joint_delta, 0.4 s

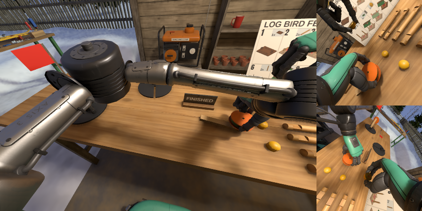R joints 113 60 -75 75 122 -95 -62, 558 -301 167, -2 0 -100, 8 100 0, 18, tips 16 33 123, 23 66 125, 6 65 124, -10 43 56, -22 42 51. L joints 113 -5 -92 93 57 -82 78, 469 -205 54, 6 5 -100, -93 37 -4, 53, tips 16 -13 124, 23 -79 125, 6 -82 126, -10 -42 56, -22 -42 51. Torso joints 125. Base. Head 11 30. Camera 215 18 356, 67 17 -72, 19 -98 -6

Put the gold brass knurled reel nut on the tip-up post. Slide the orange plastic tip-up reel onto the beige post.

R500500500500500500500484t504530486i497480493m500485493r500500500l501499501 L496502496502495502503485t503462491i497522496m501525491r500500500l501501501 B500500500 E499500
